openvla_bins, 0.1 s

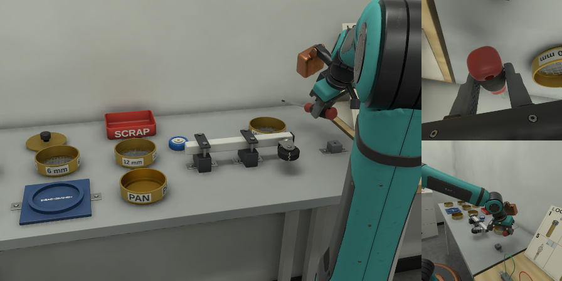R 290 -80 1242, -13 54 83, -81 42 -40, 32. Camera 576, 2 -89 -46

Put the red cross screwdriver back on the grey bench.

124 131 133 127 132 141 0
